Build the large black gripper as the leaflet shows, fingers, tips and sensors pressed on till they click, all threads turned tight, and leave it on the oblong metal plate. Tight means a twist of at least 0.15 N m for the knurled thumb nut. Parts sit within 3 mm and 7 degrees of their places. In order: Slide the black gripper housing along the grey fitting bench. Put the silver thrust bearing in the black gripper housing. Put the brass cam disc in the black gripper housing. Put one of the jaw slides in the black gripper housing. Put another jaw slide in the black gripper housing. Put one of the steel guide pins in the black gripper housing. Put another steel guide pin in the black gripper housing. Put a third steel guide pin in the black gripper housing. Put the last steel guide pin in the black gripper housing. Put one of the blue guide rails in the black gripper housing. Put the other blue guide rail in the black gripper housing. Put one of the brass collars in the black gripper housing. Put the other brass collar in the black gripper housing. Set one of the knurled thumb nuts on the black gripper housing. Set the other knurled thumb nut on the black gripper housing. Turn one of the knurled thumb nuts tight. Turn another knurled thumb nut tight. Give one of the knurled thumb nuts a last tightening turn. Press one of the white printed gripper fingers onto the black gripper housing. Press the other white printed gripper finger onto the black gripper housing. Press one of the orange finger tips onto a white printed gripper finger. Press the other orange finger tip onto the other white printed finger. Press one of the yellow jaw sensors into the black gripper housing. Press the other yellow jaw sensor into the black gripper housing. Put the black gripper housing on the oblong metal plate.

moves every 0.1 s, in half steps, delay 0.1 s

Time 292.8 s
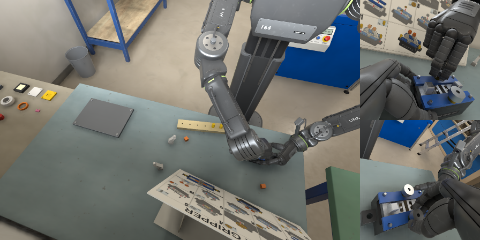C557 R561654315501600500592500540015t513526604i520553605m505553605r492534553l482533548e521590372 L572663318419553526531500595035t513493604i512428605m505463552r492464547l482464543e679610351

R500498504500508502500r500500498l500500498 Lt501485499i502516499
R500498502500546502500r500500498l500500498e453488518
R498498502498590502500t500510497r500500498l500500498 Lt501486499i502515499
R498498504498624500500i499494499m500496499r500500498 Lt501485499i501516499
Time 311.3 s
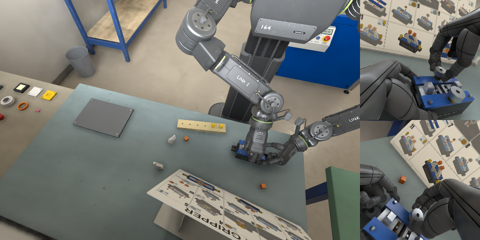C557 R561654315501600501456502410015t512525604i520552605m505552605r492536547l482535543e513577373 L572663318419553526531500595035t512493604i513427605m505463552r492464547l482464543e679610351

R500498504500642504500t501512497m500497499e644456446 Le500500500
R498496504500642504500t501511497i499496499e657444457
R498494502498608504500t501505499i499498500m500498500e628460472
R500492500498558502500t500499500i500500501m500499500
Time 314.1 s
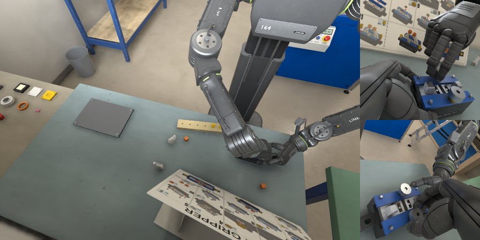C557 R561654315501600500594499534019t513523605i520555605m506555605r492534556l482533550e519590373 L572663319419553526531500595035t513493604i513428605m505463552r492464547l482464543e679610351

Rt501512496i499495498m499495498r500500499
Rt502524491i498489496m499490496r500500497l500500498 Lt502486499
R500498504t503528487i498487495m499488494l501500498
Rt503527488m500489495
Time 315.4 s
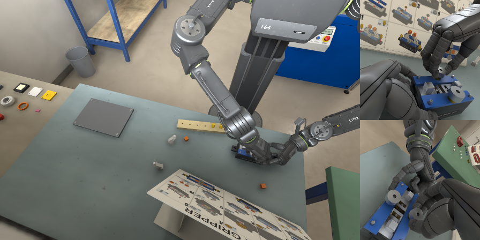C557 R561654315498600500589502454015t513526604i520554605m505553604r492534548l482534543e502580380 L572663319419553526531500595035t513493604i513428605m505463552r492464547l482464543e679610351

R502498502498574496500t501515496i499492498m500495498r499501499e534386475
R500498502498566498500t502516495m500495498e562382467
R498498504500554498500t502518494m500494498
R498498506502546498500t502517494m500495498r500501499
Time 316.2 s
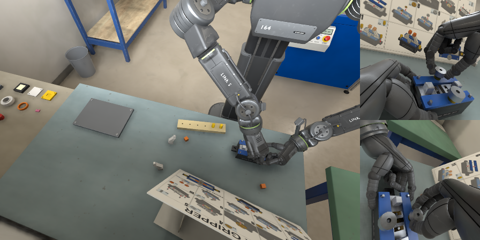C557 R561654316500600501544501410014t512526604i520553605m505553605r492536547l482535543e505567378 L572663318419553526531500595035t513493604i512428605m505463552r492464547l482464543e679610351

R498498502498566500500t503512496e498538498 Lt500490500i501510500
R498498500498598500500t502513496i499493498 Lt500489500i501512500
R500498500498624500500t502514496e542542475 Lt501484499i502517499
R500498500498636500500i499492498e571532460 Lt501479497i502522498
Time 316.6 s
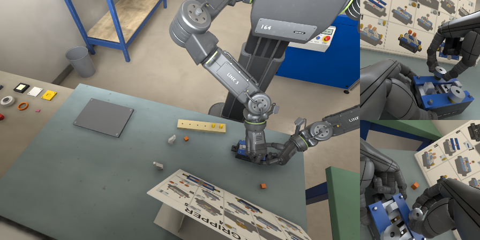C557 R561654315500600501496501400014t513526604i520553605m505553604r492536547l482535543e506574377 L572662319419553526531500595035t513492605i513427605m505463552r492464547l482464543e679610351

R500498502498642502500e598510450 Lt501476496i502526496
R500498502500642502500t502514496i499494498m500496499e620484446
R500498504500642504500t502513496i499495498m500497499e638468449 Lt501478497i502524497
R500498504500642504500t502511497i499496498e653456460 Lt501481497i502522497e498500498
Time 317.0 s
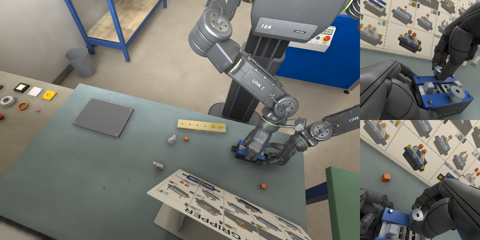C557 R561654315501600501424502435014t512525604i520552605m505552604r492536547l482535543e524573369 L572663319419553526531500595034t513492605i513427605m505463552r492464547l482464543e679610351

R500496502500608504500t501505499i499498500m500499500e624468474 Lt501483498i502519498
R500496502498558502500t500499500i500500501m500501500 Lt501485498i501518499
R498498502500488500500i500501500e498496500 Lt500486499i501516499
R498498502500428500500t500498500i500501500m500501500e443496511 Lt500487499i501515499
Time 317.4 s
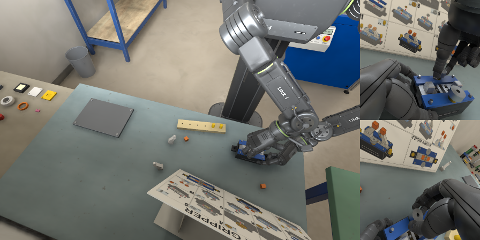C557 R561654315500600501404501472017t512524605i520554606m505554605r492536547l482535543e538569366 L572663318419553526531500595035t513492605i513427605m505463552r492464547l482464543e679610351

R498498502500388500500t500498500i500502500m500502500e411492519 Lt500486499i501516499
R500498504500370500500t500496500i500504500m500504500e394496528 Lt500484498i501518498
R502498506500364498500t500496500i500505500m500504500r500498502l500500502e379518540 Lt501483498i501519498
R502498504500362498500t500497500r500499503l500499503e374530550
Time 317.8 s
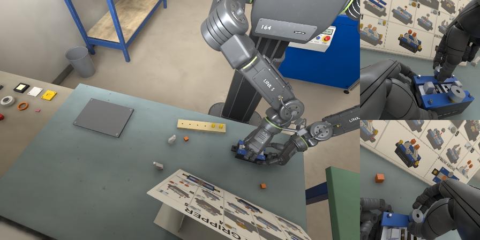C557 R561654315500600502443501418025t512520605i520557605m505557605r492536547l482535543e521568370 L572663318419553526531500595035t513492605i513427605m505463552r492464547l482464543e679610351

R500498504498362498500t500499500m500502501r500498506l500498505 Lt500484498i501518498
R498496502498362498500l500499503 Li501517499
R498496504498376498500r500500502l500500503 Lt500485499i501516499
R498496504498396498500r500500502e471484518 Lt501486499
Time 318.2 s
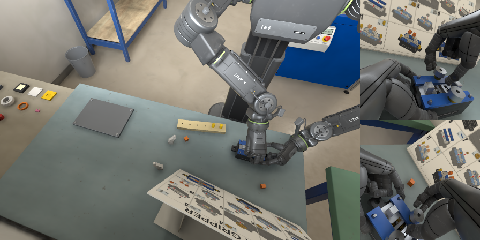C557 R561655316499600502518502402028t512519605i520559605m505559606r492534553l482533548e507569376 L572663319419553526531500595035t513492604i513427605m505463552r492464547l482464543e679610351

R500498504498412498500l501500502e492476507
R498498502498422496500e512470495 Lt501485499i501517499
R500494498498430498500r500500502e506490498
R500494496496438498500r500500501 Lt501484498
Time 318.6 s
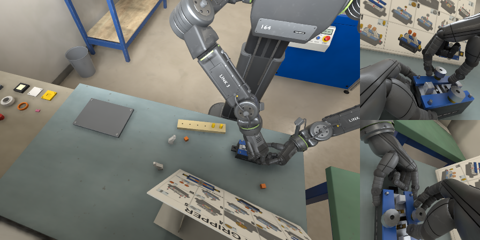C557 R561655316498600502562502421028t512519605i520559605m505559606r492534555l482533550e506565377 L572663319419553526531500595035t513492605i513427605m505463552r492464547l482464543e679610351

R502494498498442498500e464586523 Lt501483498i502519498
R500496502498444496500 Lt501482498i502520498
R496498504500438498500
R496498504500414498500 Lt500483498i500519498
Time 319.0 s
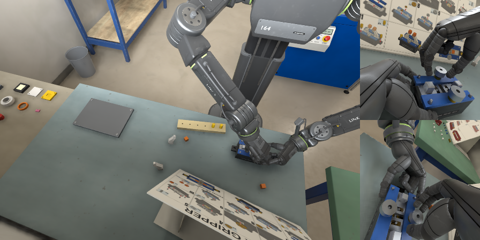C557 R561654315499600500584501446028t512519605i520559605m505559606r492534555l482533550e501579380 L572663319419553526531500595035t513492605i513427605m505463552r492464547l482464543e679610350

R500500504500390498500 Lt500484498i500518498
R502500504500372498500e585558459
R502498504500372496500t500504500i500496500m500496500 Lt501485499i502517499
R504496504500398496500t500506500i500495500m500494500 Lt501486499i502516499
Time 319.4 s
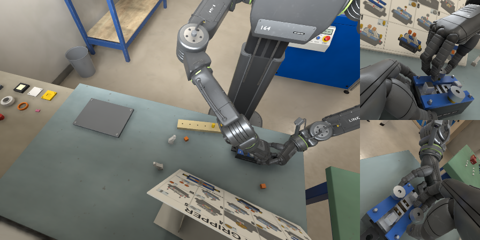C557 R561654315499600500599501511026t512519605i520559605m505558606r492534555l482533550e512589376 L572662318419553526531500595035t512492604i512427605m505463552r492464547l482464543e679610351

R504496504500432498500i500495500 Li502515499
R500496504500464500500t501502500i500499500m500499500 Li501515499
Rt501511497i499495499m500495498r500500499l500500499 Li501516499
R498498504t502521493i498491497m500491496r500500497l500500498 Lt501485499
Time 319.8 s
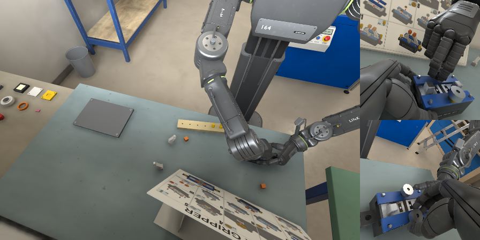C557 R561654315501600500592499540017t513524605i520554605m505554605r492534555l482533550e521591372 L572663318419553526531500595035t513493604i513427605m505463552r492464547l482464543e679610351

Rt502524491i498489496m500490495
Rt501517494i499493498m500493497l501500498
Rt501517494i499492498m500492497r500500498l501500498 Lt501484499i501517499
R500498504498528502500r500500498e470490506 Lt501484498
R500498502498574502500t501516495i499493498m499493497r500500498l500500498
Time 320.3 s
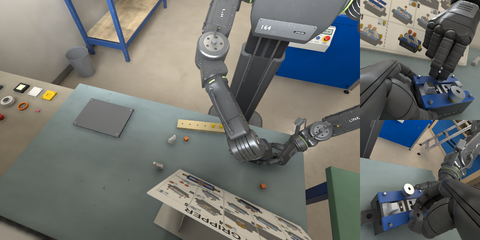C557 R561654315500600500592500540014t513525604i520552605m505552605r492534552l483533547e520590372 L572663319419553526531500595035t513493605i513427605m505463552r492464547l482464543e679610351

R498498502500614502500t501514496i499494498m499494498r500500498l500500498 Lt500482498i501519498
R498498504500634500500t501512496i499495498m500495498r500500498e398460550 Li501520498
R498498504498626498500t500510497i499496498r500500498l500500498 Lt501483498i502519498
R500498504498604496500t500509498i499496499m500496499r500501498l500501499 Lt501484498
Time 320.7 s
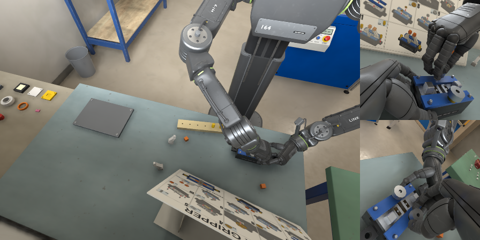C557 R561654315497600500598503478014t513526604i520553605m505553605r492534549l482533545e504584379 L572662319419553526531500595035t512492604i512427605m505463552r492464547l482464543e679610351

R502498504498586494500t500510497i499495499m499495498l500501499e492412497 Li502518499
R502498502498576496500t501513496i499494498m499493497
R500498502498566498500m500494498r499501499l500501499e563374465 Lt501486499i501516499
R500498506500554498500t502513496i499496499m500496499
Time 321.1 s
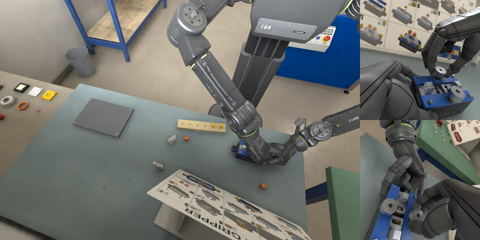C557 R561654315499600500574501432014t512524604i520552604m505552604r492535548l482534543e506566377 L572663319419553526531500595035t513492604i513427605m505463552r492464547l482464543e679610351

R498498506502546498500t502514496m500496499 Lt501485499i501517499
R500498504500542498500
R498498502500544500500 Lt500483498i501518498
R498498502498544500500t502511497r500501500 Lt500482498i501519498
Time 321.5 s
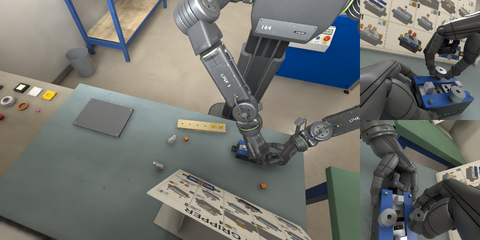C557 R561654316500600501553501415015t512526604i520553605m505553605r491535547l482535543e506566377 L572663318419553526531500595035t513493604i513428606m505463552r492464547l482464543e679610351

R498498502498544500500t502510497 Lt501481498i502520498
R500498502498562500500t502509498e496538498 Lt501482498i501519498
R498498502500594500500i500496499m500495498 Lt501483498i501518498
R500498500500622500500t502508498e542544475
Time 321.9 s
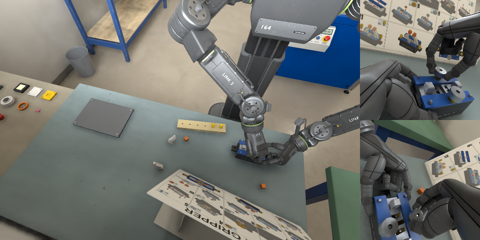C557 R561654316500600501524501403015t512525604i520553605m505553605r491536547l482535543e505572378 L572663319419553526531500595035t512493604i513428605m505463552r492464547l482464543e679610351

R500498502498636500500m500496498e569532460
R500498502498642502500t501508498i499497499m500497499e593516453 Lt501484499i502516499
R500498504498642502500t501507498e618490447 Lt501485499
R500498504500642504500i499498499m500498499r500500501l500500501e636468449 Lt501486499i501515499
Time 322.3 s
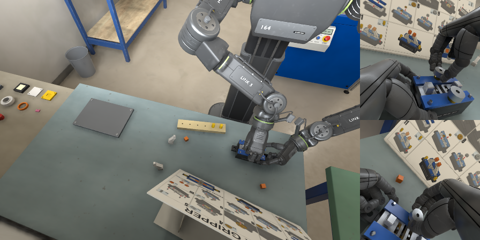C557 R561654315501600501449502414015t513524605i520552605m505552605r491536547l482535543e518576371 L572663319419553526531500595035t513493604i513427605m505463552r492464547l482464543e679610351

R498498504500642504500e655454458 Le496500498
R500496502500612504500t500504499i500499500m500499500e630466472 Lt501484499i501517499
Rt499500500i500499500m500500501r500500499l500500499 Lt501484498
R500496502500496500500t500499500i500501500m500501500e504496500
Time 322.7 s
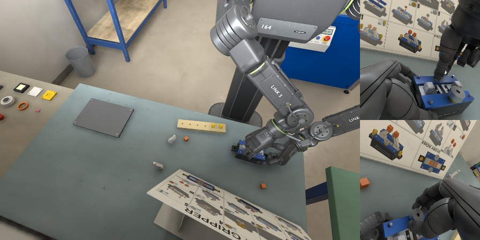C557 R561655315500600501404501471016t512524604i520553605m505553605r491536548l481535544e538569366 L572663319419553526531500595035t513493605i513427605m505463552r492464547l482464543e679610350

R498498502500434500500t501498500i500501500m500501499e445498510 Lt500482498i501520498
R498500502500392500500t501498500i500503500m500502499
R500500504500372500500t501497500i500504500m500504500e400494526 Li501519498
R502498506500364498500t500496500m500504500e381518538 Lt501483498
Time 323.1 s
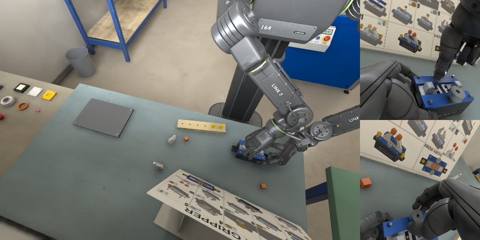C557 R561655315500600501421500439021t513521605i520555605m505555605r491536547l481535543e527568368 L572663319419553526531500595035t512492604i512427605m505463552r492464547l482464543e679610350

R500498506500362498500e370530550
R498498504498362498500t500499500i500502500m500502500r500500501l500500501 Lt501484499i502517499
R498498502498362498500r500499505l501498504 Lt501485499
R498498504498374498500r500499504l501499503 Li501516499
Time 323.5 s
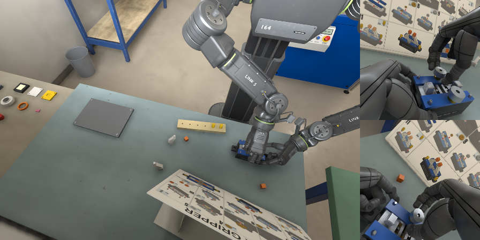C557 R561655315499600502488502401027t513518605i520558605m505559605r491536548l481535543e509570375 L572663319419553526531500595035t513493604i513428605m505463552r492464547l482464543e679610351

R498496504498396498500r500498504l501499505e468484521 Li501517499
R498496504500414498500r500498503e489478509 Lt501483498i501518498
R498498502500424498500r500499503l500499503e512472495
R500496498498432498500l500499502e512480495 Lt501482498i502519498
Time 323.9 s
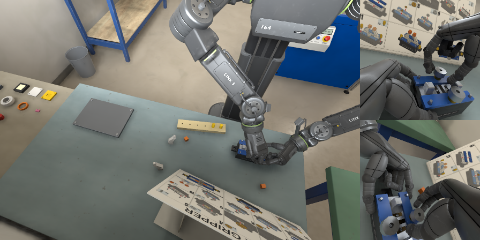C557 R561655316498600502547502412028t513519605i520559605m505559605r492533553l482533548e506567377 L572663319419553526531500595035t513493604i513428605m505463552r492464547l482464543e679610350

R502494496496438496500l500500501 Lt501483498i502518499
R502494498498444496500r500500501 Lt500484498i501517499
R500496502500444498500e462602527
R498498504500442498500 Li501518498
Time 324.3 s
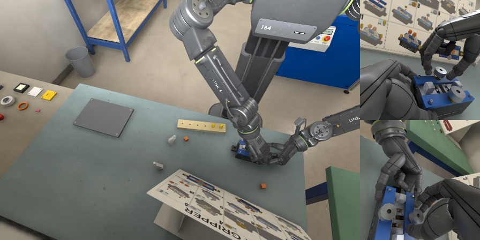C557 R562654315499600500575501434027t513519605i520559605m505559605r492533555l482533550e503574379 L572663319419553526531500595035t513493604i513427606m505463552r492464547l482464543e679610350

R496500504500422500500r500501501
R496500502500396498500
R500500504500376498500e574560466 Lt501485499i501516499
R502498504500368496500t500502500i500499500m500499500 Lt501486499i501514499
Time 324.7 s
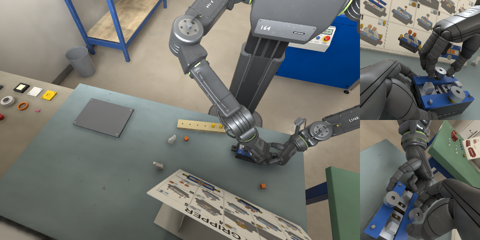C557 R561655315498600501597502477027t513519605i520559605m505559605r492534556l482533550e506588379 L572663318419553526531500595035t512493604i513428605m505463552r492464547l482464543e679610350

R504496506500390496500t500505500i500496500m500496500e608514447 Lt501487499
R504496506500422498500t500505500 Li501513499
R502496504500456500500t500505500i500496500m500496500
Rt500503499i500499500m500499500
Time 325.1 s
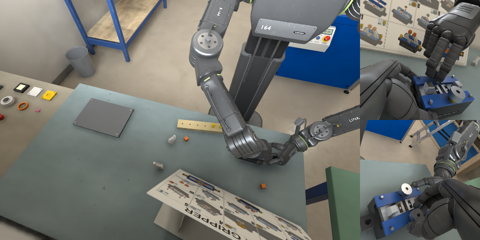C557 R561655315501600500594500535020t513523605i520556605m505555605r492534556l482533550e520590372 L572663318419553526531500595035t513493604i513428605m505463552r492464547l482464543e679610350

Rt501514496i499495499m500495498r500500498l500500499
Rt502526489i498489496m500490495l500500498 Lt501488499
R500498504t503531485i498486494m500487493r500500497l501500498 Li501512500
Rt503529486i498487495m499488494l501501498
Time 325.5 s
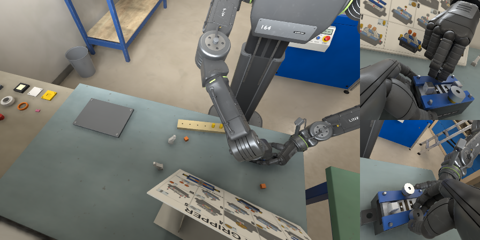C557 R561655315500600500592500540013t514527604i520553604m505553604r492534554l482533548e522590371 L572663319419553526531500595035t513493604i513428605m505463552r492464547l482464543e679610351

R500498504498518500500i498486495m499487495r500500498l501501498 Lt500489500i500511500
R500498504498560502500t503527487i498487495m499488495r500500498 Lt501487499i501513499
R500498504498602502500t502525489i498488496m500489496r500500498l500500498e399482544 Lt501484499i501516499
R498498504498628500500t501521492i498490497m500491497r500500498 Lt501480498i502520498
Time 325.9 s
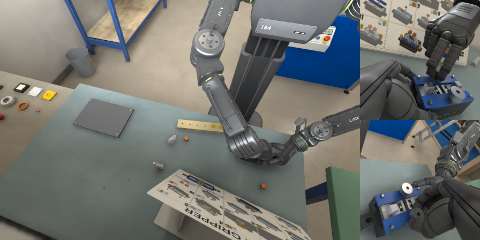C557 R561655315498600500599502513013t514527604i520553604m504552604r492534551l482534546e513589375 L572663319419553526531500595035t513493604i513428605m505463552r492464547l482464543e679610351

R498498504498630498500t501518493i498492497m500493497r500500498l500500498e415446543 Lt501481498i502519498
R500498502498612496500t501515495i499493498m500494498r500500498 Lt501482498i502518498
R502498502498590494500t500513496i499494498r500501498l500500498e484418501 Lt501483498
R502498502498576496500i499493498m500495498l500501499 Li501517499
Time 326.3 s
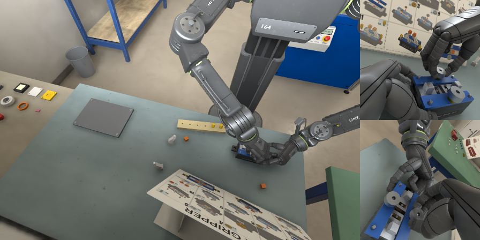C557 R561655315498600500585502448014t513526604i520553604m505552604r492534549l482534544e502578380 L572662319419553526531500595035t512493604i513428605m505463552r492464547l482464543e679610351

R500498502498570498500r500501499l500501499 Lt501485499i501515499
R500498502500558498500t501516495i499495499r500501499e568394467 Lt501486499
R500498506502546498500t502518494i499495499
R500498504502540498500
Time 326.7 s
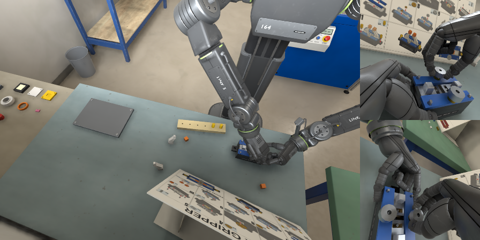C557 R561655315499600501562501421014t512526604i520552605m505553604r492535548l482535543e510561376 L572663319419553526531500595035t513493604i512427605m505463552r492464547l482464543e679610350

R498498502500540500500e459552519
R498498500498542500500t504516494i499494498m500493497r499501499
R498498500498542502500
R498498500498546502500t504515495m500493498
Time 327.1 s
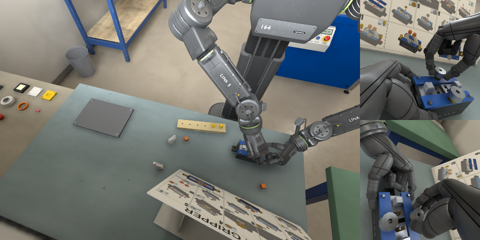C557 R561655316500600501542501409014t512527604i520553605m504554604r491536547l482535543e504569378 L572662319419553526531500595035t512493604i512428605m505463552r492464547l482464543e679610351

R498498500498574502500e504540498
R498498500498606500500t503517494i498492498m500492498e527544484
R498498500498630500500i498492497m500492497
R498498500498640502500t502516494m500493497e575536460
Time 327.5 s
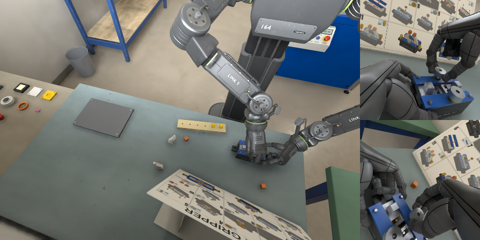C557 R561655316500600502490502400014t513526604i520553605m504553605r491536547l482535543e507576377 L572662319419553526531500595035t512493604i512428605m505463552r492464547l482464543e679610351

R500498502498644502500t502516495i499493498m500494498e600506450
R500498502500644504500t502515495m500495498e628474444
R498498504500644504500t502517494e648448446
R498496502500636504500t501513496i499495498m500496498e655446462
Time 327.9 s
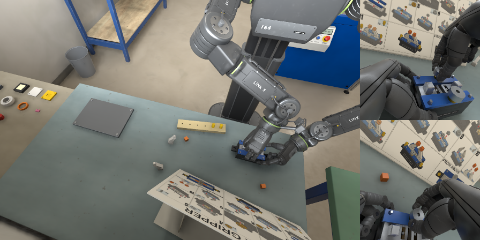C557 R561655315502600501420502440014t513526604i520553605m504552604r491536547l482535543e525574368 L572663319419553526531500595035t513493604i513427605m505463552r492464547l482464543e679610350

R498494502498594504500t500504499i499498499m500498499
R498494502498538502500t500499500i500501500m500501500
R498498504500468502500t501499500i500501500m500501500e480498504
R498498502500414500500t501498500i500502500m500502500e437496511
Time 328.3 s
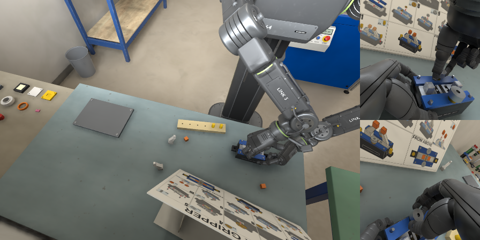C557 R561655315500600501405501469017t513524604i520554605m504554604r491536547l482535543e537569366 L572663318419553526531500595035t513493604i513428605m505463552r492464547l482464543e679610351

R498498502500382500500t501498500i500503500m500502500
R500498504500368500500t500497500i500503500m500503500e392498531
R502498506500362498500e371528544
R500496504498362498500t499498500m500502500r500500501l500500501e378532550
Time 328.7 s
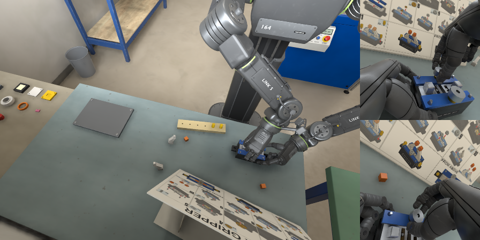C557 R562655315500600502448502414023t514521604i520557605m504557604r491536547l482535543e520569370 L572663319419553526531500595035t513493604i513428605m505463552r492464547l482464543e679610350

R498496504498362498500i500501501m500502501r500499504l500498502
R498496502498364498500i500501501r500499503l500498505
R498496504498382498500i500501500r500498505l500499503e458482525
R498496502498402498500i500501500m501501500r500500503e475486516
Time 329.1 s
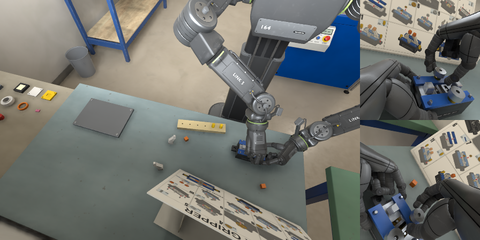C557 R561655316499600502523502403026t513520604i520558605m504558605r491535551l481533547e507569377 L572663319419553526531500595035t513493604i513428605m505463552r492464547l482464543e679610350

R500498504498418498500r500501503l501500501e500474502
R498496502498426498500r500500502e515468493
R500494498498434498500l500500501e504498498
R500494496496442496500l500500501
